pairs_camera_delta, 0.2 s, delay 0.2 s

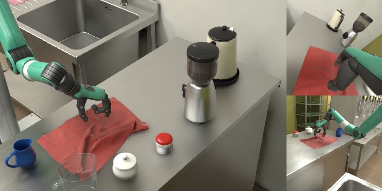R -181 76 1641, 4 79 61, 96 -19 19, 41, tips 22 16 153, 22 100 155, 9 54 92. Camera 2027, -4 -79 -61

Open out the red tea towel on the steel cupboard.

position x=+15 y=+4 z=-8 rotation rx=+0.4 ry=+12.6 rz=+9.5 grip=-19 thumb thumb_x=-1 thumb_y=+14 thumb_z=+0 index index_x=+1 index_y=-13 index_z=+0 middle middle_x=+0 middle_y=-1 middle_z=+0
